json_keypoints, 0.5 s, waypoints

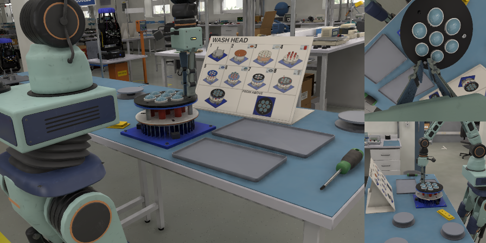R 435 2 142, 0 0 -100, 35 94 0, 15. Base. Camera -334 -738 371, 67 68 -30, 70 -71 -6
{"arm": {"points": [434.9, 2.4, 261.7, 428.9, -14.5, 141.7, 441.3, 18.7, 141.6]}, "base": [0.0, 0.0, 0.000]}

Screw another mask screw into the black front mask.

{"arm": {"points": [434.6, 2.2, 255.1, 431.2, -15.4, 135.1, 438.5, 19.3, 135.1]}}
